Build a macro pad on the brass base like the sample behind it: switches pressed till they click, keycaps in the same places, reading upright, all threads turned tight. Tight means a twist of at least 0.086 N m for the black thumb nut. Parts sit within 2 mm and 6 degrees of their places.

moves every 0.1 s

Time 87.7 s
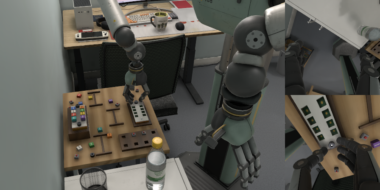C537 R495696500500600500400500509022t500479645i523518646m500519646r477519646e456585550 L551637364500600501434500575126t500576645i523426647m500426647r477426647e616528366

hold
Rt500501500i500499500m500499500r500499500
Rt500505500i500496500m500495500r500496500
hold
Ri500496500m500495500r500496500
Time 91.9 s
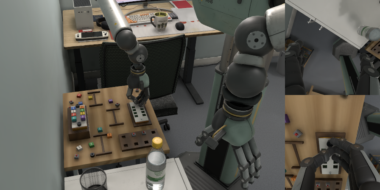C537 R497696494500600500595500532000t500495643i523504645m500508648r477503645e459594550 L551637364500600501434500575126t500576645i523426647m500426647r477426647e616528366

R497501504500513500500i500497499e500498501
R496501504500525500500t500505498r500498500e500498501
R496501504501531500500m500490496
R496501505501530500500
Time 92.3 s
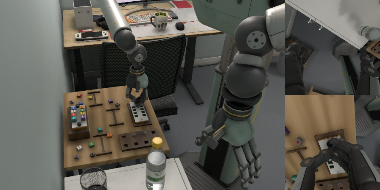C537 R496696494500600499600500502000t500496643i523503645m500508648r477501645e459593551 L551637364500600501434500575126t500576645i523426647m500426647r477426647e616528366

R498501505501519500500i500497499
R499501506
hold
hold
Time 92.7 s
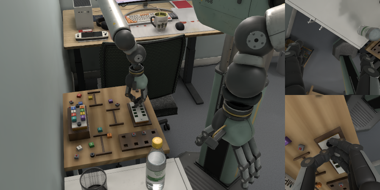C537 R496696494500600500599500485000t500496643i523502645m500508648r477501645e459594551 L551637364500600501434500575126t500576645i523426647m500426647r477426647e616528366

R498501506501514500500
R497501506501529500500
R497501507501539500500
R497501508501544500500t500501500i500500501m500491497r500501501
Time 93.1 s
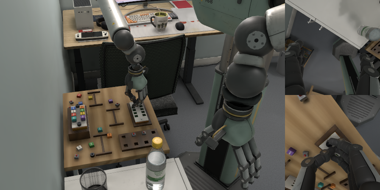C537 R495696493500600499587499450000t500497642i523501644m500509648r477501645e459595553 L551637364500600501434500575126t500576645i523426647m500426647r477426647e616528366

R497501509501542500500t500499501i500501501m500492497
R499501510501535500500t500500501e501499505
R501501510501520500500t500501500i500500501r500499499
R502501509501507500500m500490496
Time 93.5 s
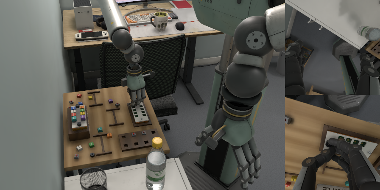C537 R493696494500600499552499415000t500499642i523500645m500510649r477502646e460595554 L551637364500600501434500575126t500576645i523426647m500426647r477426647e616528366

Rt500502499i500499500m500487496r500498499
Rm500487495
R502502508501501500500t500503498i500498499m500486495r500498500
R502502508501513499500
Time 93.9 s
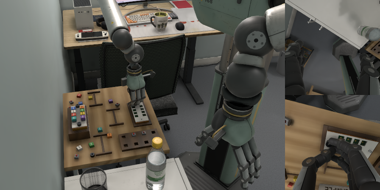C537 R493696494500600499550499414000t500499642i523500645m500510649r477500645e460595555 L551637364500600501434500575126t500576645i523426647m500426647r477426647e616528366

R501502509501525499500
R502501510501531500500
R502501510501530500500
R502502508501518499500t500500501i500501500m500489495r500501500
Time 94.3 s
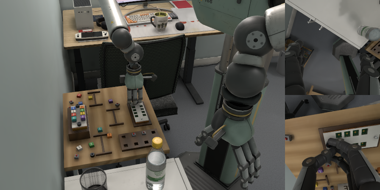C537 R493696495499600499511499401000t500501640i523499644m500511649r477499645e461596557 L551637364500600501434500575126t500576645i523426647m500426647r477426647e616528366

hold
Rt500499501
hold
hold
R503502505501500500500t500499500i500499500m500487495r500499500
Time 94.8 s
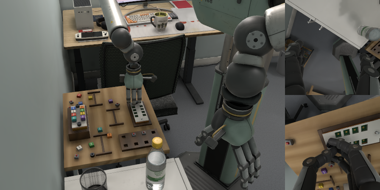C537 R492696496500600499505499400000t500502640i523500644m500512649r477500645e461596557 L551637364500600501434500575126t500576645i523426647m500426647r477426647e616528366

Rt500500501
Rt500501500
R503501506501508499500t500500501
R503501507501521499500t500498501m500488495r500501500
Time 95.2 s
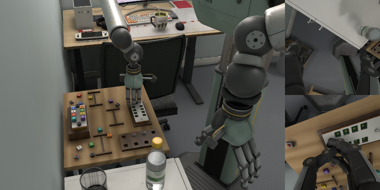C537 R493696496500600499495499400000t500502640i523499644m500512649r477499645e461596557 L551637364500600501434500575126t500576645i523426647m500426647r477426647e616528366

R503502508501534500500i500501500
R503502509501543500500e502501503
R503502509501543500500t500499501i500500501m500487495r500499500e501500504
R503502508501538500500t500500501i500499500m500486495e501502504
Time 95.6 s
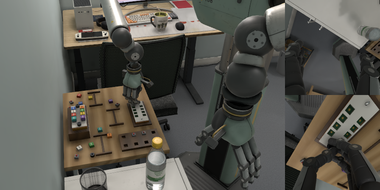C537 R493696497500600499439499421000t500503640i523500645m500512649r477499645e462596559 L551637364500600501434500575126t500576645i523426647m500426647r477426647e616528366

R503502507501526500500
Rt500498502i500500499m500487496r500501500
R502502506501502499500t500492504i500503501m500490497r500504501
Rt500491504i500504502m500491497
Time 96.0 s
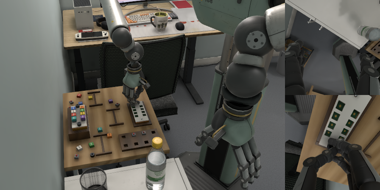C537 R493696497500600499427499432000t500503640i523500645m500512649r477501645e462597559 L551637364500600501434500575126t500576645i523426647m500426647r477426647e616528366

hold
Rt500495502i500499500m500489496r500499500
Rt500499500i500496498m500487495r500496499
hold
R503502505501498500500t500496501i500500499m500490496r500500499
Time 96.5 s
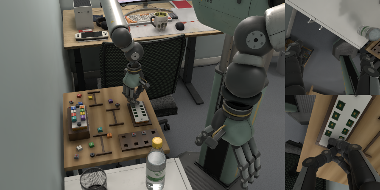C537 R493696498500600500427500432000t500503639i523499645m500511649r477499645e462597560 L551637364500600501434500575126t500576645i523426647m500426647r477426647e616528366

R502502505501497500500t500487504i500509501m500499498r500509501
R501502503500495500500t500479505i500517502m500507499r500517502
R501502502500494500500t500477505i500518502m500510499r500518502
R502501502501488499500t500476506m500508499r500512501
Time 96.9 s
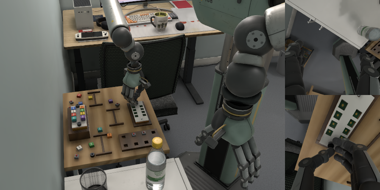C537 R493696498499600499430499428004t500494639i523512646m500516648r477512646e462597560 L551637364500600501434500575126t500576645i523426647m500426647r477426647e616528366

R502501502501478499500t500477506
R501501501501464500500t500479506
R500499498500451500500t500496502m500500499
R500499496500443500500t500503500m500499500e495495491
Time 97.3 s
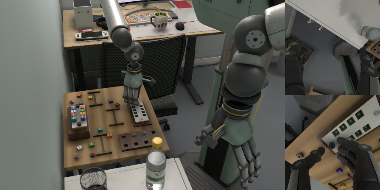C537 R493696498500600500474500403030t500473646i523519647m500520647r477518647e462597558 L551637364500600501434500575126t500576645i523426647m500426647r477426647e616528366

R501499496500442500500t500506499
R502499496500442500500t500505499m500499500
R504500497500442500500
R504500498500442500500
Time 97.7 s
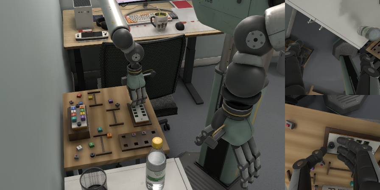C537 R494696496500600500557500418023t500478645i523519647m500519647r477518647e460595555 L551637364500600501434500575126t500576645i523426647m500426647r477426647e616528366

R504499498500441500500e496495491
R505499499500441500500t500501500e496495491
R505499500500442500500e497496492
R505500501500442500500e497496494
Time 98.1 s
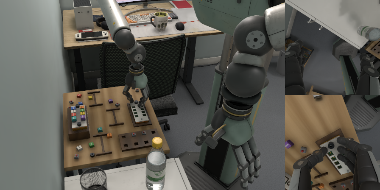C537 R496696495500600500600500492022t500479645i523519647m500519647r477518647e459594552 L551637364500600501434500575126t500576645i523426647m500426647r477426647e616528366

R505500502500442500500
R504499504501441500500
R504499504501441500500
R503499504500442500500
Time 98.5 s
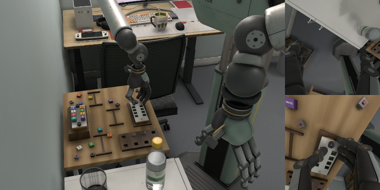C537 R497696496500600500570500571022t500479645i523519647m500519647r477518647e458592550 L551637364500600501434500575126t500576645i523426647m500426647r477426647e616528366

R502500505500442499500e498494500
R501500506500442500500e497492499
R500499505500441500500
R499499505500441500500
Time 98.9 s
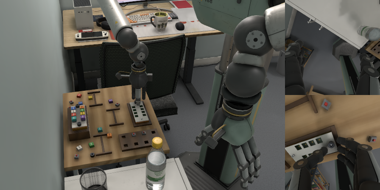C537 R498696498500600500491500600022t500479645i523519647m500519647r477518647e457589550 L551637364500600501434500575126t500576645i523426647m500426647r477426647e616528366

R498500504500442500500
R498500504500441500500
R497499503500441500500e497491498
R497500502500446499500
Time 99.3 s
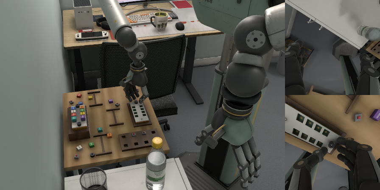C537 R496696499500600500418500557022t500479645i523519647m500519647r477518647e456587551 L551637364500600501434500575126t500576645i523426647m500426647r477426647e616528366

R497501501500453499500
R498501502500468500500
R499500501500486501500
hold
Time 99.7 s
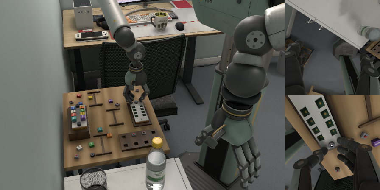C537 R495696500500600500401500512022t500479645i523519647m500519647r477518647e456585550 L551637364500600501434500575126t500576645i523426647m500426647r477426647e616528366

R501499501500500500500
hold
Rt500503500i500496500m500496500r500496500
Rt500505500i500495500m500495500r500495500
Ri500495500m500495500
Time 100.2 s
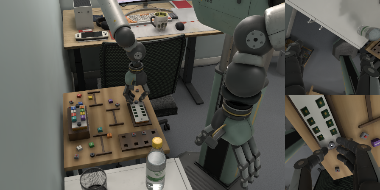C537 R495696500500600500401500512017t500481645i523516647m500516647r477516647e456585550 L551637364500600501434500575126t500576645i523426647m500426647r477426647e616528366

Rt500505500i500495500m500495500r500495500
R501500500t500505500i500495500m500495500r500495500
Ri500495500m500495500r500495500
Rt500505500i500495500m500495500r500495500
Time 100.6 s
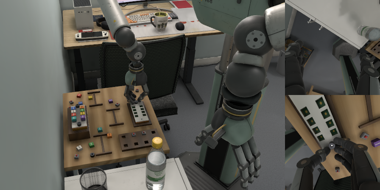C537 R495696500500600500401500512007t500486645i523511647m500511647r477510647e456585550 L551637364500600501434500575126t500576645i523426647m500426647r477426647e616528366

Rt500499500i500495500m500499500r500495500
Rt500499500i500495500r500495500
Rt500504498i500499499m500497498r500499499
Rt500508497i500498498m500494498r500499498
Rt500512496i500497498m500493498r500498498
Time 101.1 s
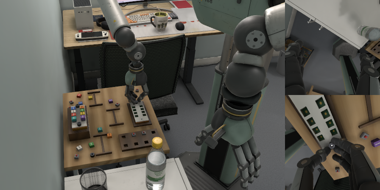C537 R495696500500600500401500512005t500487645i523506646m500510647r477505646e456585550 L551637364500600501434500575126t500576645i523426647m500426647r477426647e616528366

R502499500500513500500m500493498
R503500500500533500500m500493497r500498499
R504500499500546500500t500507497m500493497r500498499
R504501499500549501500i500498500r500498500e501506499
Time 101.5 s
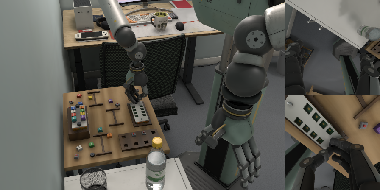C537 R496696499500600500414500550000t500494643i523503645m500508646r477503644e456587551 L551637364500600501434500575126t500576645i523426647m500426647r477426647e616528366

R504501499500550501500t500503498i500500501m500495498r500499500e501505498
R503501498500551500500t500501500i500502501m500496499r500501501e501505498
R503501498500551500500t500502500i500502501r500500501
R502501498500550500500t500503499m500495498
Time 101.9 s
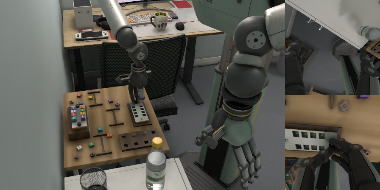C537 R498696498500600500470500595000t500494642i523501644m500508647r477503645e457589550 L551637364500600501434500575126t500576645i523426647m500426647r477426647e616528366

R502501498500547500500t500504499i500501501m500494498r500499500
R501501499500541500500t500505498i500501500r500499499
R501501500500528500500
hold
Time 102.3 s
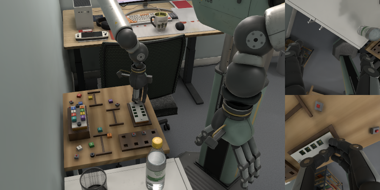C537 R498696496500600500526500597000t500495643i523501644m500509647r477502645e458591551 L551637364500600501434500575126t500576645i523426647m500426647r477426647e616528366

hold
R501501503501504500500
R501501502501515500500
R501501501500527500500e500501497
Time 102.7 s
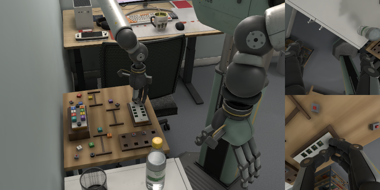C537 R497696496500600500536500593000t500495643i523501644m500509647r477502644e458592551 L551637364500600501434500575126t500576645i523426647m500426647r477426647e616528366

R501501501500532500500
R501501501501531500500t500502499i500502501m500494498
R501501502501521500500t500500501i500503501m500495498r500502501
hold
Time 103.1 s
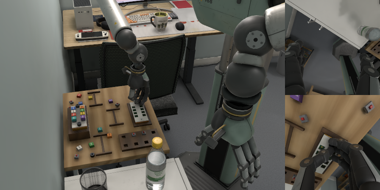C537 R497696495500600500569500572000t500495643i523500644m500509647r477502645e458592550 L551637364500600501434500575126t500576645i523426647m500426647r477426647e616528366

hold
hold
Rt500499501i500505502m500496499r500501501
Rt500493501i500511502m500502499r500508501
Rt500486502i500513502m500509499r500514501
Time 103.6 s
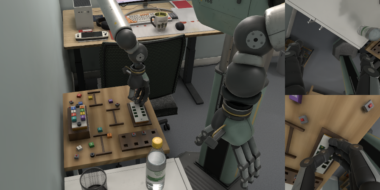C537 R497696495500600499570500572000t500494642i523501643m500510647r477507646e458592551 L551637364500600501434500575126t500576645i523426647m500426647r477426647e616528366

Rt500484502i500513502m500511500r500515501
Rt500482503i500518503m500510500
Rt500480504i500523505m500505500
Rt500478505i500527506
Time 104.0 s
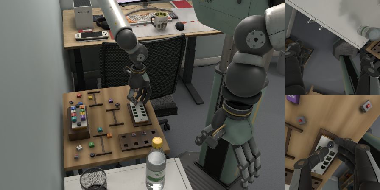C537 R497696496500600500570500571023t500479644i523517646m500520646r477519647e458592551 L551637364500600501434500575126t500576645i523426647m500426647r477426647e616528366

Rt500490502i500510502
Rt500500501i500501500
Rt500505500i500496500
hold
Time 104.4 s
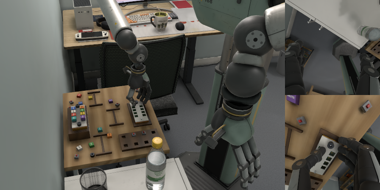C537 R497696496500600500571500571027t500476646i523522647m500520646r477520647e458592550 L551637364500600501434500575126t500576645i523426647m500426647r477426647e616528366

Ri500498500
hold
R501495501
R501486501
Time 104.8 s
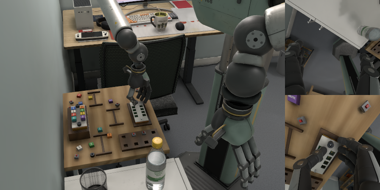C537 R497695496500600500571500571025t500478645i523521647m500520646r477520647e458592550 L551637364500600501434500575126t500576645i523426647m500426647r477426647e616528366

R497482493
R489487480500499500500
R483493469500491500500
R479498463500478500500
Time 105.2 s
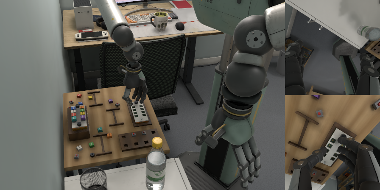C537 R492690486500600500563500577025t500478645i523521647m500520646r477520647e456590545 L551637364500600501434500575126t500576645i523426647m500426647r477426647e616528366

R477500459500472500500
R475501456500474500500e498496462
R475501455500477500500e499494461
R475501454499478500500e501495461
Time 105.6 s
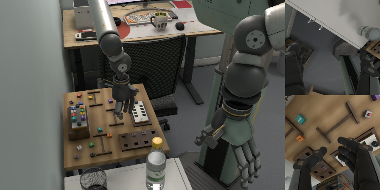C537 R481691467501600501530499595025t500478645i523521647m500520646r477520647e455588530 L551637364500600501434500575126t500576645i523426647m500426647r477426647e616528366

R475501455499478501500
R475501455499477501500
R474501455500477500500
R475501456500478500500
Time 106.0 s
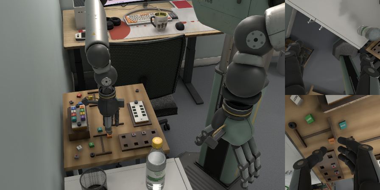C537 R470692447501600501496499600025t500478645i523521647m500520646r477520647e458586513 L551637364500600501434500575126t500576645i523426647m500426647r477426647e616528366

R474501455499478501500
R474501455499478501500
R477500459499480500500
R481499467499483501500
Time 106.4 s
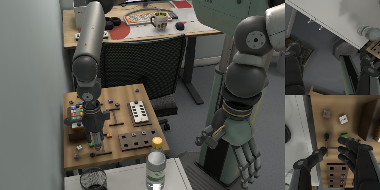C537 R460693428501600500466500594025t500478645i523521647m500520646r477520647e465585494 L551637364500600501434500575126t500576645i523426647m500426647r477426647e616528366

R487499479499489501500
R495499492
hold
hold
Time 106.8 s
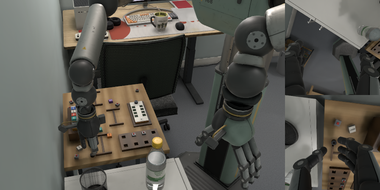C537 R457693424500600500460500591025t500478645i523521647m500520646r477520647e469584488 L551637364500600501434500575126t500576645i523426647m500426647r477426647e616528366

R500500503500500500500
hold
R501499501
R500503502t500499500m500501501r500501500
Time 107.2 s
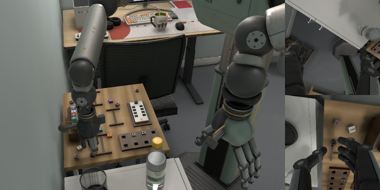C537 R457693424500600500459500591025t500478645i523521647m500520646r477520647e469585487 L551637364500600501434500575126t500576645i523426647m500426647r477426647e616528366

R499511503500500501500m500501501
R499516504m500501500
R499515503
R500511501
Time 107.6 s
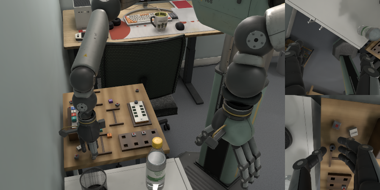C537 R457700424500600500460500591026t500477646i523521647m500521647r477521647e471588486 L551637364500600501434500575126t500576645i523426647m500426647r477426647e616528366

R500508502
R500504502
hold
hold
Rt500503500i500498500m500498500r500497500
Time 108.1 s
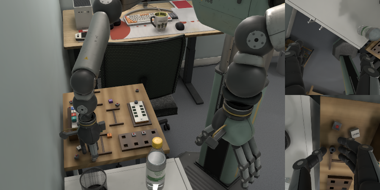C537 R457702424500600500460500591026t500477645i523521647m500521647r477521647e472590486 L551637364500600501434500575126t500576645i523426647m500426647r477426647e616528366

R501501502t500506500i500494500m500495500r500494500
hold
Rt500506500i500494500m500495500r500494500
Rt500506500i500494500m500495500r500494500
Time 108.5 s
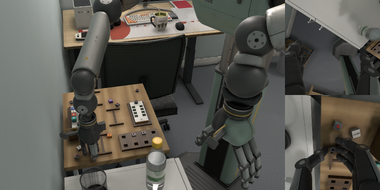C537 R457702424500600500459500591017t500482646i523514647m500516647r477515647e472590486 L551637364500600501434500575126t500576645i523426647m500426647r477426647e616528366

Rt500506500i500494500m500495500r500494500
Rt500506500i500494500m500495500r500494500
Rt500502500i500494500m500499500r500494500
R500502504t500501499i500494500r500494500
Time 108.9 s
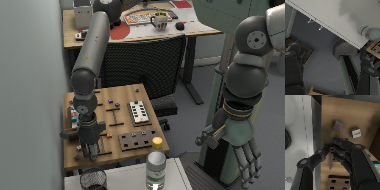C537 R457701424500600500459500591013t500484646i523508647m500514647r477508647e472589486 L551637364500600501434500575126t500576645i523426647m500426647r477426647e616528366

Rt500506498i500499499m500497499r500499499
Rt500509496i500499498m500495498r500499498
Rt500511496i500499498m500494498r500499498
R500500503t500509497r500498499
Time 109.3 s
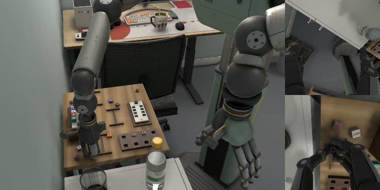C537 R457702424500600500459500591010t500486645i523505645m500514647r477506646e472590486 L551637364500600501434500575126t500576645i523426647m500426647r477426647e616528366

R500492503
R502484504
R510482512500499500500t500506498m500490497
R520487521500496500500
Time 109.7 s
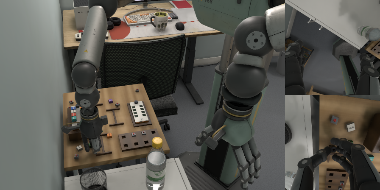C537 R460696427499600500458500591010t500488645i523505645m500516648r477505645e468586489 L551637364500600501434500575126t500576645i523426647m500426647r477426647e616528366

R524492525500482500500
R527496527500468499500
R530498531501465499500
R533498534501467500500
